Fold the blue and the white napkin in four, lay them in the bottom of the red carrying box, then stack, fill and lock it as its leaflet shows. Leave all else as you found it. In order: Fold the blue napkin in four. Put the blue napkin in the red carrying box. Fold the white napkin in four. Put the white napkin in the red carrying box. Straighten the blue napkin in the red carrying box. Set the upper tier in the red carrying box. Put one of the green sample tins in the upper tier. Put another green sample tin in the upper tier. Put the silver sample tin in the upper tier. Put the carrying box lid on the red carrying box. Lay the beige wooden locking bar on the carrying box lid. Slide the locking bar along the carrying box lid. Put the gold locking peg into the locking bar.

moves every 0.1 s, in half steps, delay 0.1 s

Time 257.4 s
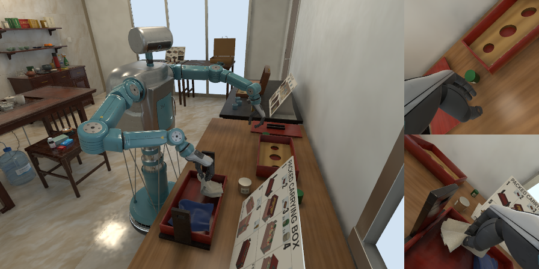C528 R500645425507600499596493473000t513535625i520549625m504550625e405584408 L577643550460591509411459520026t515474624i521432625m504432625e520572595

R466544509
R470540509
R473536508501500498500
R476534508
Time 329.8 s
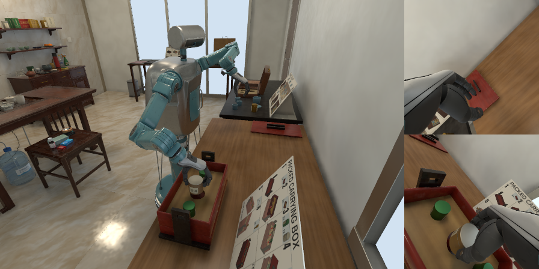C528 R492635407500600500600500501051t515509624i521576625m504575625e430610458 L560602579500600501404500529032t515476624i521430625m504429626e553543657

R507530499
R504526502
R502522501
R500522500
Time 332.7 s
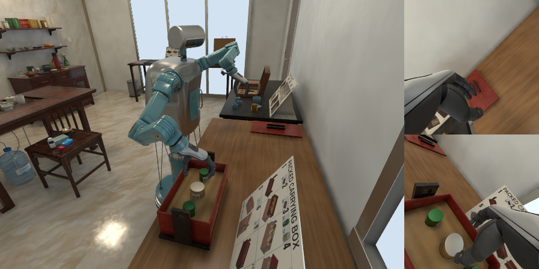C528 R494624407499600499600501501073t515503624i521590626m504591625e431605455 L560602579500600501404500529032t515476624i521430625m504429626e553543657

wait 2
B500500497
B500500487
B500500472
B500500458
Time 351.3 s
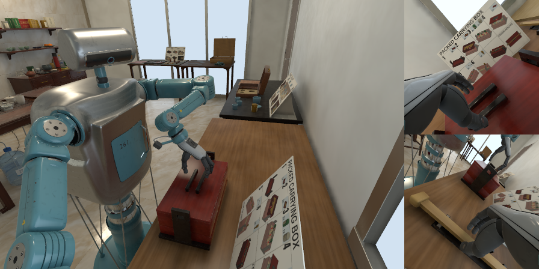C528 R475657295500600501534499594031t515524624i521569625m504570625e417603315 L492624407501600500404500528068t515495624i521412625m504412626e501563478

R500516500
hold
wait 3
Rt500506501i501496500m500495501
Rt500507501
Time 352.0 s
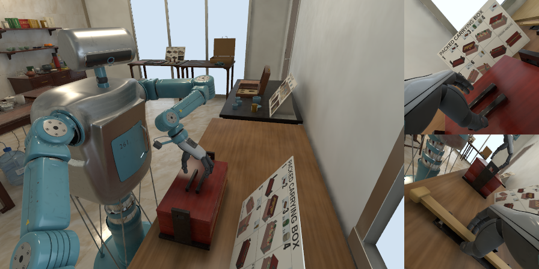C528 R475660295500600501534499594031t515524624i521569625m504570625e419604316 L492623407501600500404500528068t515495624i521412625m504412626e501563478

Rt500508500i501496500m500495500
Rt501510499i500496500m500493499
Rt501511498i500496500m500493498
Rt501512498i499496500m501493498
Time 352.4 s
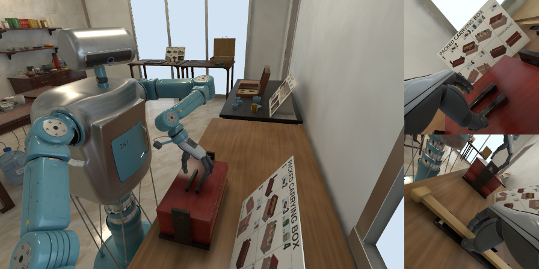C528 R475660295500600501534499594017t515532625i522565625m504564626e419604316 L492623407501600500404500528068t515495624i521412625m504412626e501563478

Rt501514497i499496500m501493498
Rt500515496
Rt500515496
Rt499515496i500495500
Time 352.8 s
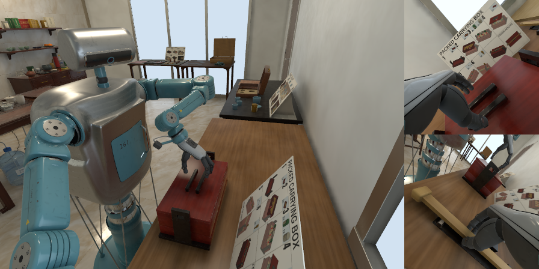C528 R475660295500600501534499594015t515534625i522564626m504564626e419604316 L492623407501600500404500528068t515495624i521412625m504412626e501563478

hold
hold
hold
R500486500 L510492516500502500500
R500468500 L519482533500504500500
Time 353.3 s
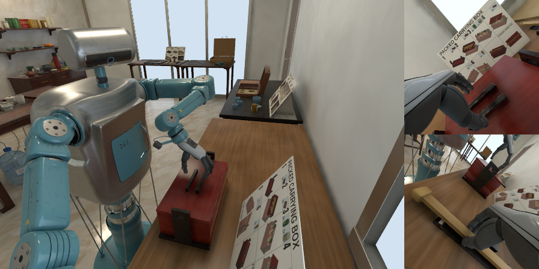C528 R475660295500600501534499594015t515534626i522564627m504564626e419604316 L492623407501600500404500528068t515495624i521412625m504412626e501563478

R497446501 L530470554500508500500e507476573
R494432503 L537464567500512500500e502468596
R487424504 L543462574500512500500
R481420506e463476476 L543460577500512500500
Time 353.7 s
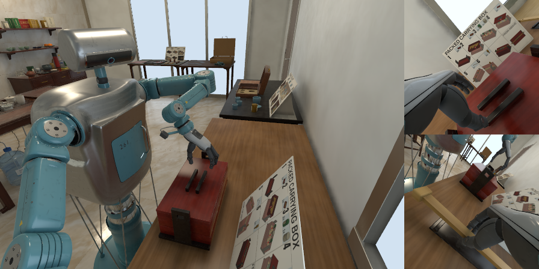C528 R474650295500600501534499594015t515535626i522565627m504565627e416603314 L498618417501600500406501534068t515495624i521412625m504412626e502558493

R476424508e455468470 L543460579499512502500
R474422507e455458470 L543458577499512502500
R473422508500500500500e459456474 L543458577500512500500
R475422509e464456479 L543460577502512501500
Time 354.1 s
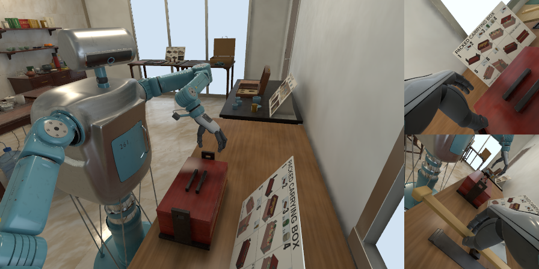C528 R470634296500600500534500594015t515535626i522565627m504565627e407596309 L507609433500600500409500542068t515495624i521412625m504412626e498555516

R477430509e469458482 L543462574502512501500
R479436505 L541464569500510500500
R484450505 L530472554500508500500
R489464503e489480494 L522478536500506500500
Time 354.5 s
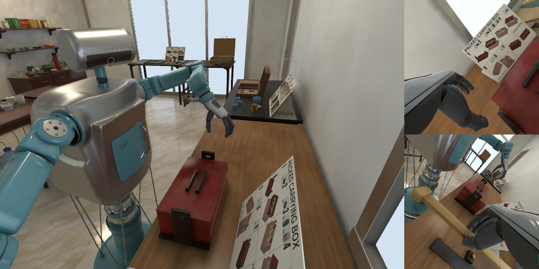C528 R465619298500600500534500594015t515535626i522565627m504565627e400588305 L516601449500600500413500549068t515495624i521412625m504412626e489555535

R493482501 L513490518
hold
hold
L500500500
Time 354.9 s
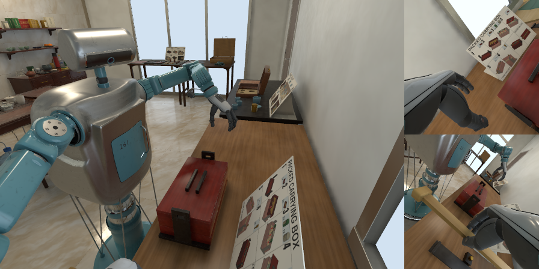C528 R463614298500600500534500594015t515535626i522565627m504565627e398585304 L519599454500600500414500552068t515495624i521412625m504412626e486555539

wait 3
R502500501
R501500503
hold
hold
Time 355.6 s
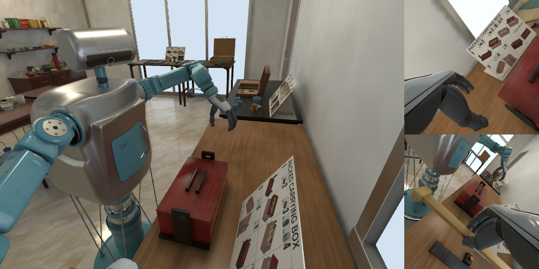C528 R463614299500600500534500594015t515535626i522565627m504565627e398585304 L519598454500600500414500552068t515495624i521412625m504412626e486555539

hold
B500503500
B498510500
B496519500
B495529500
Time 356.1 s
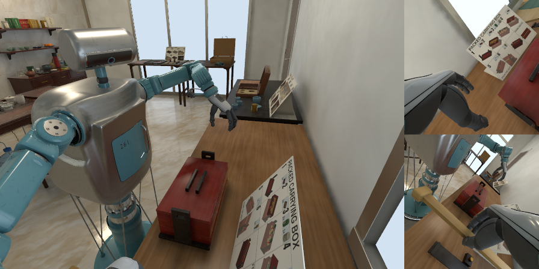C528 R463614300500600500534500594015t515535626i522565627m504565627e398585306 L519598455500600500414500552068t515495624i521412625m504412626e486555541

B493538500
B492546500
B490553501
B489558501
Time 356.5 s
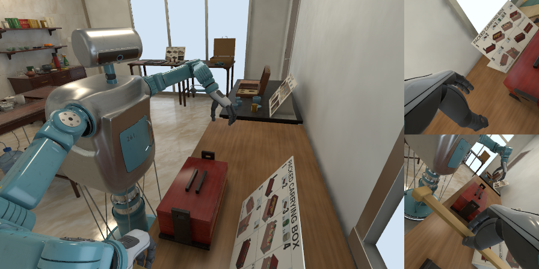C528 R465614316500600500534500594015t515535626i522565627m504565627e400585322 L521598472500600500414500552068t515495624i521412625m504412626e488555557

B489562500
B489564500
B488565500
B488564500
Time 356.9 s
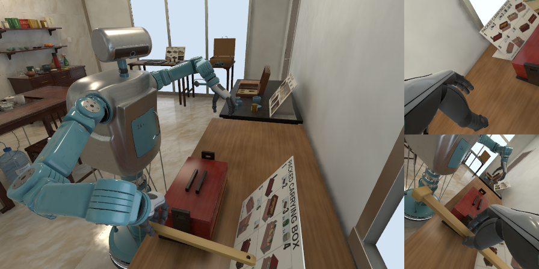C528 R468614344500600500534500594015t515535626i522565627m504565627e403585349 L524598499500600500414500552068t515495624i521412625m504412626e491555585

B489562500
B489558501
B490553501
B492546500
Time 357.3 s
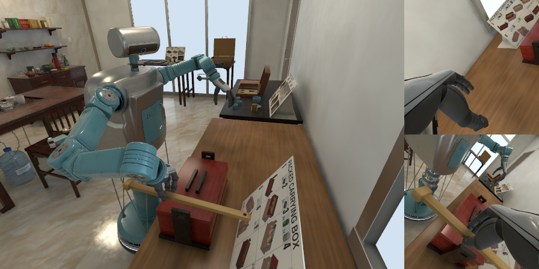C528 R471614373500600500533500594015t515535626i522565627m504565627e406585378 L527599528500600500414500551068t515495624i521412625m504412626e493555613

B493539500
B494530500
B496520500
B498510500
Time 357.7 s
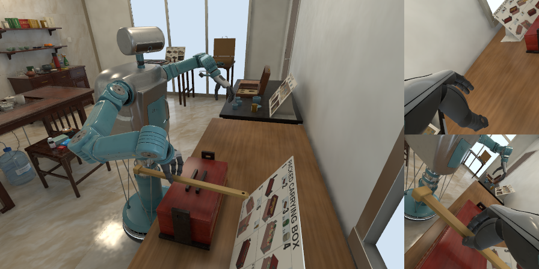C528 R473614391500600500533500594015t515535626i522565627m504565627e408585396 L529599546500600500414500551068t515495624i521412625m504412626e495555631

hold
hold
hold
hold
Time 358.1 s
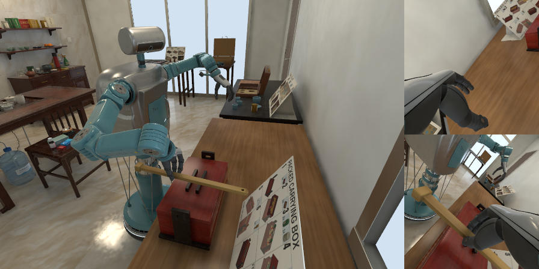C528 R473614393500600500533500594015t515535626i522565627m504565627e408585398 L529599548500600500414500551068t515495624i521412625m504412626e495555634

hold
hold
hold
R509500523500508500500
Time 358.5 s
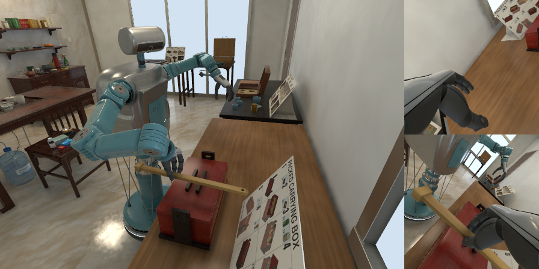C528 R473614393500600500533500594015t515535626i522565627m504565627e408585398 L529598548500600500414500551068t515495624i521412625m504412626e495555634

R518500548500514500500
R527500573500522500500
R535502588500528500500
R540502597501532498500
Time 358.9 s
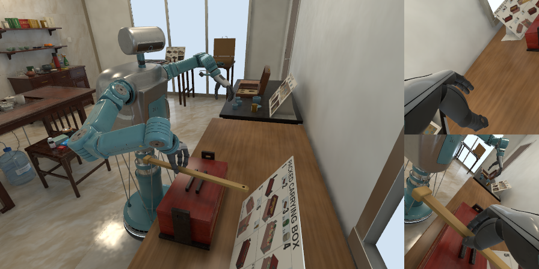C528 R478614404500600500545500590015t515535626i522565627m504565627e406585398 L529598548500600500414500551068t515495624i521412625m504412626e495555634

R539502602501532498500
R539502602503532499500
R541502603503532499500
R541500603501534498500
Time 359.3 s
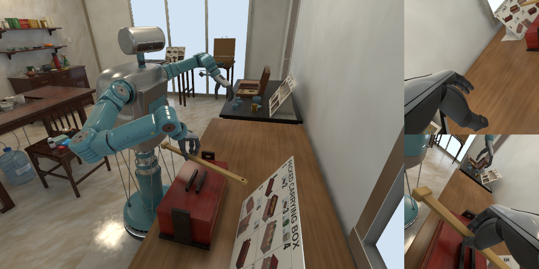C528 R486615425500600500564500577015t515535626i522565627m504565627e405588399 L529598548500600500414500551068t515495624i521412625m504412626e495555634

R541500603501534498500
R541500603501532498500
R541500603501532498500
R539500602500532500500
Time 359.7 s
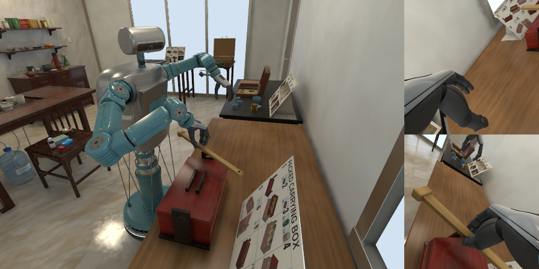C528 R495615447500600499580500560015t515535626i522565627m504565627e415594402 L529598548500600500414500551068t515495624i521412625m504412626e495555634

R539500602502532501500
R539498602503534499500
R539498602501534498500
R540498600500532500500
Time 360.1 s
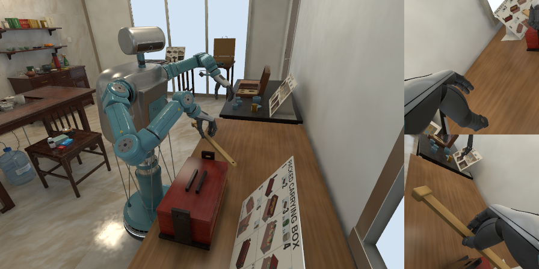C528 R503615468500600500592500539015t515535626i522565627m504565627e434600411 L529598548500600500414500551068t515495624i521412625m504412626e495555634

R539500602500532500500
R539502602500532500500
R539502602501532498500
R539504602501532498500e572492596
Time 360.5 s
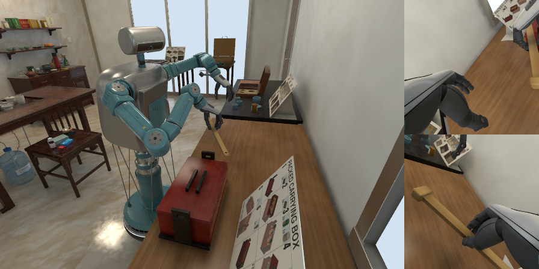C528 R511615490500600500599500516015t515535626i522565627m504565627e454603428 L529599548500600500414500551068t515495624i521412625m504412626e495555634

R538510601500534500500e566472589
R537520598500534500500e559454581
R537530594501534498500e551448579
R534546586501532498500e541456578
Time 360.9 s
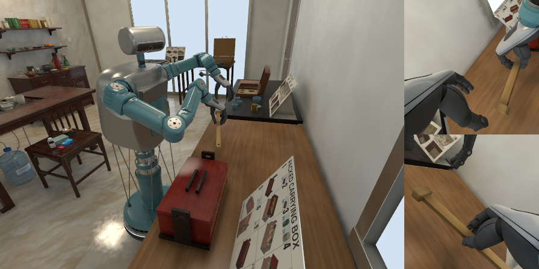C528 R520619511500600500600500492015t515535626i522565627m504565627e468598447 L529598548500600500414500551068t515495624i521412625m504412626e495555634

R529556569500530500500e528472571
R516550531500520500500e512486533
R502536496503510499500e500500496
R495518484
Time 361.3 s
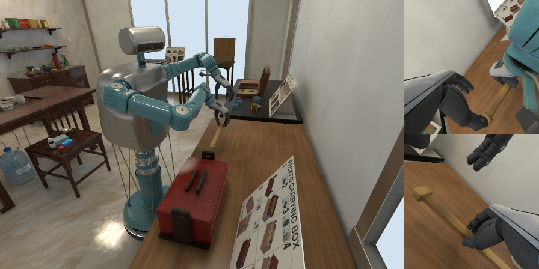C528 R524629522500600499596500474015t515535626i522565627m504565627e475591461 L529599549500600500414500551068t515495624i521412625m504412626e495555634

R497506492
hold
hold
hold
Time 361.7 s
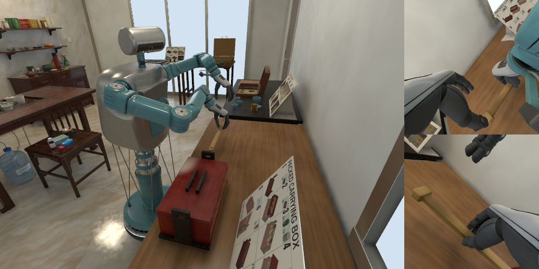C528 R524630520500600500596500473015t515535626i522565628m504565627e474592458 L529598549500600500414500551068t515495624i521412625m504412626e495556634

hold
hold
R499500497
hold
hold
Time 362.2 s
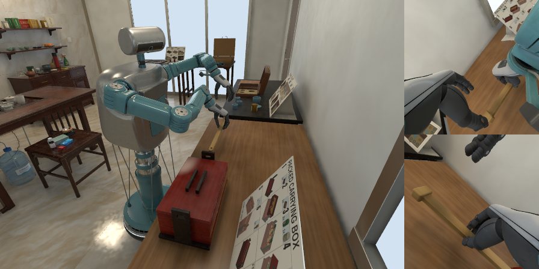C528 R524630520500600500596500473015t515535626i522565627m504565627e474592458 L529599549500600500414500551068t515495624i521412625m504412626e495556634

hold
R493508487496500500500
R489514474
R487512468496498500500
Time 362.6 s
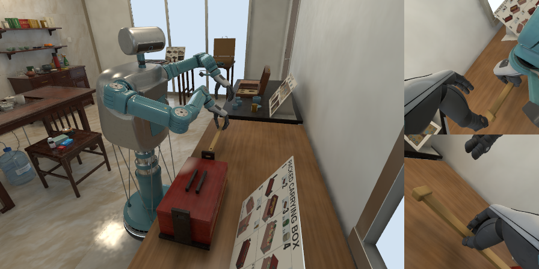C528 R523631518500600499596499473015t515535626i522565627m504565627e474592457 L529599549500600500414500551068t515495624i521412625m504412626e495556634

R490504472
R496500482
hold
hold
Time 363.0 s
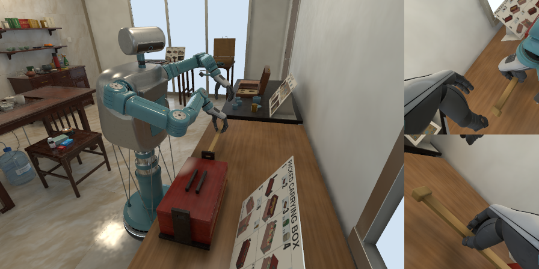C528 R521632513501600497597499474015t515535626i522565627m504565627e472593452 L529598548500600500414500551068t515495624i521412625m504412626e495556634

hold
hold
hold
R499500497
R498498495501502498500
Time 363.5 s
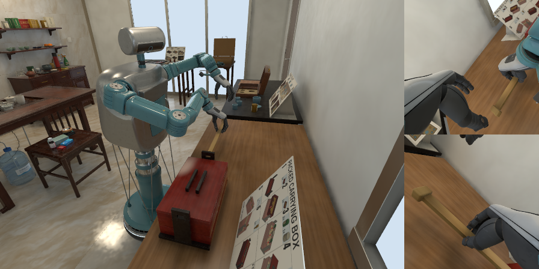C528 R521632513500600497597499474015t515535626i522565628m504565627e472593452 L529599548500600500414500551068t515495624i521412625m504412626e495556634

R497498492
R497500489
R497500489
R497500489
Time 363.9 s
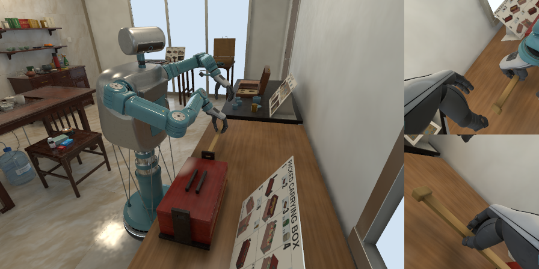C528 R521632511501600498596498473015t515535626i522565628m504565627e472594451 L529599548500600500414500551068t515495624i521412625m504412626e495556634

R497500489
R497500489
R498500487
R496500487
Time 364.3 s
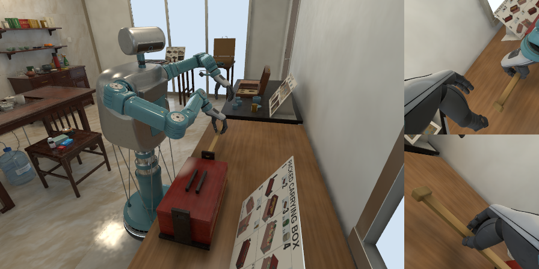C528 R520632509501600498596498473015t515535626i522565627m504565627e471594449 L529599548500600500414500551068t515495624i521412625m504412626e495556634

R495500488
R497500489
R497500489
R497500489
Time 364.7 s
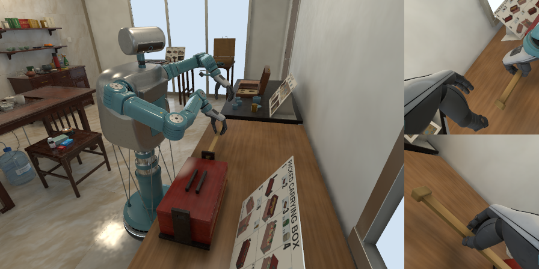C528 R520632507501600498596498473015t515535626i522565627m504565627e470594446 L529599548500600500414500551068t515495624i521412625m504412626e495556634

R497498489
R498498490
hold
hold
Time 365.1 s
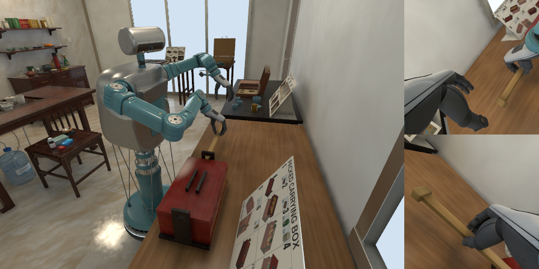C528 R519632505501600498596498473015t515535626i522565627m504565627e469594444 L529598548500600500414500551068t515495624i521412625m504412626e495556634

hold
R493500478e493492478
R487500455
R481500436
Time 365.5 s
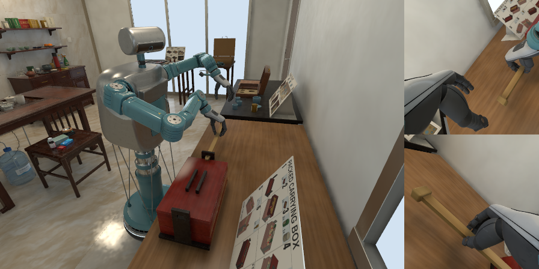C528 R518632502501600498596498473015t515535626i522565627m504565627e468594442 L529599549500600500414500551068t515495624i521412625m504412626e495556634

R479500428
R478500425497500501500
R480500426
R480498426e452486437
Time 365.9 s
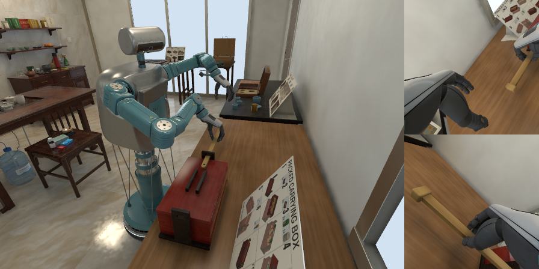C528 R514632487501600497596498473015t515535626i522565627m504565627e461593429 L529599548500600500414500551068t515495624i521412625m504412626e495556634

R481498425
R481498425
R478502425
R478500425
